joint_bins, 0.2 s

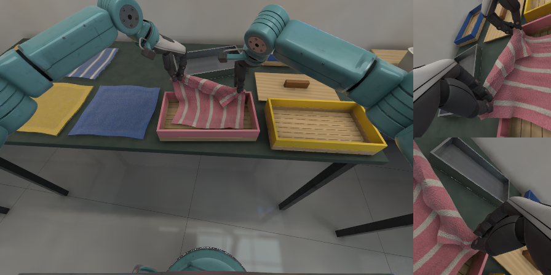R joints 90 23 -74 82 52 -81 56, 642 -103 99, -11 1 -99, 99 0 -11, 0, tips 15 40 125, 21 55 126, 5 44 123. L joints 92 25 -71 70 79 -64 -6, 663 95 125, 0 2 -100, -68 73 1, 0, tips 14 -39 125, 22 -52 126, 4 -55 125. Torso joints 206. Base. Head 0 55. Camera 184 0 468, 57 0 -82, 0 -100 0

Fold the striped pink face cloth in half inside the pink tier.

130 127 123 124 126 136 129 0 128 128 128 128 128 128 128 128 128 129 124 127 122 118 131 146 1 128 128 128 128 128 128 128 128 128 128 128 128 128 128 128
